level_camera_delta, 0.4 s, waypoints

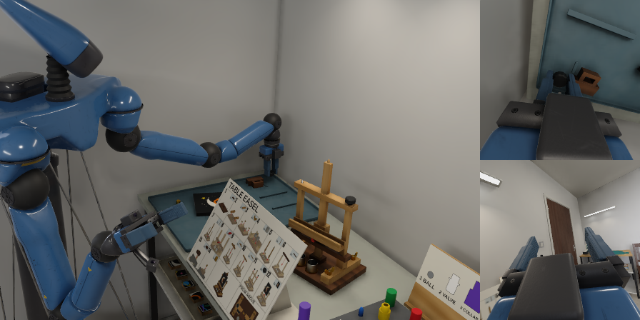R -139 541 922, 70 -59 -41, -51 0 -86, 94. L 160 886 1933, 3 100 1, -84 3 -55, 28. Base. Camera 943, 1 40 92, 100 -3 0

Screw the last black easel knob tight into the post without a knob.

R500500499 L532493389500452482472 B500500500
